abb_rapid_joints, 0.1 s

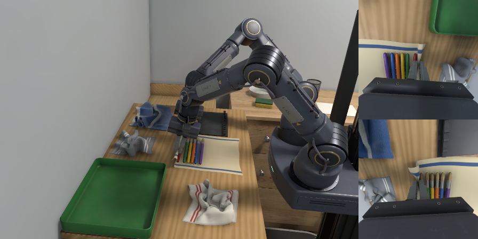R joints -5 45 21 92 -50 52 -38, 534 -75 51, 20 0 -98, -98 0 -20, 6. L joints -11 44 11 92 -42 48 -44, 538 75 52, 20 0 -98, 98 -1 20, 6. Torso joints 485. Base. Camera 418 1105 706, 10 -88 -46, -99 -13 2
T_ROB_R: MoveAbsJ [-4.5,44.7,20.9,92.2,-50.3,52.1,-38.3], vmax, fine, tool0;
T_ROB_R: g_MoveTo 5.9;
T_ROB_L: MoveAbsJ [-11.0,43.6,11.1,91.5,-42.5,48.5,-44.0], vmax, fine, tool0;
T_ROB_L: g_MoveTo 6.0;
Set_torso [485.0];
Set_base [0.0,0.0,0.0];

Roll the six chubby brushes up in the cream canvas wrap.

T_ROB_R: MoveAbsJ [-5.9,41.6,19.4,97.9,-53.5,47.6,-33.4], vmax, fine, tool0;
T_ROB_R: g_MoveTo 3.7;
T_ROB_L: MoveAbsJ [-13.2,40.8,9.1,97.2,-45.8,43.8,-39.2], vmax, fine, tool0;
T_ROB_L: g_MoveTo 3.9;
Set_base [0.0,0.1,0.0];
